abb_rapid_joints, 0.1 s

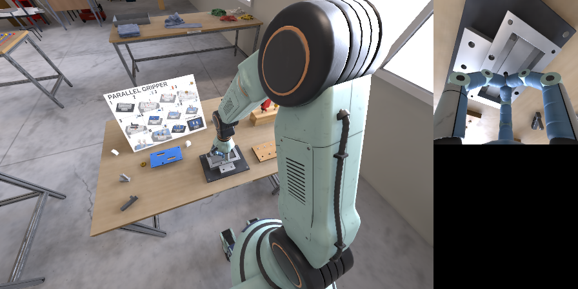R joints -5 20 123 -1 30 6, 384 37 44, 0 0 -100, 100 0 0, 3, tips 0 -10 132, 8 5 132, -8 5 132. Torso joints 278. Base. Camera 42 187 658, 55 -19 -81, -32 -95 0
MoveAbsJ [-5.3,19.9,122.8,-1.4,29.6,6.5], vmax, fine, tool0;
g_MoveTo 3.3;
Set_thumb [0.0,-9.8,131.7];
Set_index [8.4,4.8,132.0];
Set_middle [-8.1,4.9,132.2];
Set_torso [277.8];
Set_base [0.0,0.0,0.0];

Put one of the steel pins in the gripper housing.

MoveAbsJ [-5.3,20.7,123.0,-1.5,28.6,6.6], vmax, fine, tool0;
g_MoveTo 0.0;
Set_thumb [0.0,-5.9,128.8];
Set_index [2.5,1.8,128.1];
Set_middle [-1.9,1.2,127.4];
Set_base [-0.1,0.2,0.0];
